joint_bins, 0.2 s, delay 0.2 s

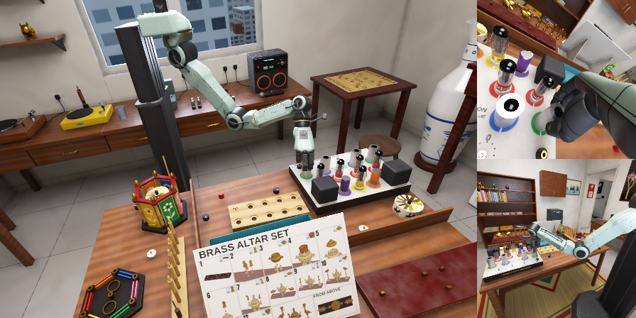R joints 29 34 81 -33 -100 62, 589 -391 128, 2 3 -100, -19 -98 -3, 34, tips 19 29 148, 31 82 150, 8 82 150, -13 52 68. Torso joints 598. Base. Camera 311 -1303 818, -2 83 -56, 99 -5 -10

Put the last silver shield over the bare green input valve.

128 129 130 128 126 127 45 125 103 136 130 141 133 129 138 132 128 128 128 128 128 128 128
